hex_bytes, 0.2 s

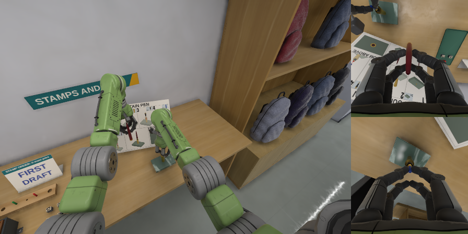R -58 673 481, 1 100 0, 53 0 85, 3, tips 18 -8 147, 18 11 147, -18 6 147, -18 -7 147. L -244 535 520, 0 100 0, -83 0 -56, 8, tips 18 11 146, 18 -14 146, -18 -6 146, -18 4 146. Base. Camera 797, 0 66 75, 100 0 0

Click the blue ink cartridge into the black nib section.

8077FD7CD7FB801810FFF8008387DD80079F7C480079D7C88008667C8800800800800800800FFF800800800800800800800800800800800800800800800
